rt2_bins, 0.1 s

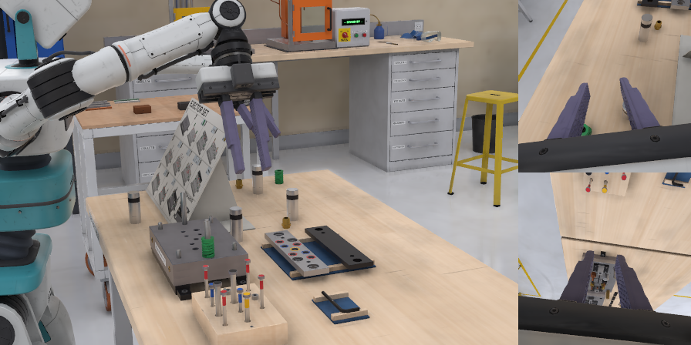R 482 -541 317, 9 -49 -87, 98 17 0, 34. L 649 349 164, 39 -61 -69, -84 -54 -1, 48. Base. Camera 320 -1742 636, 14 95 -27, 99 -15 -3

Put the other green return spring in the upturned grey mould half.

0 128 128 128 128 128 128 188 134 137 121 124 124 142 160 128 128 128
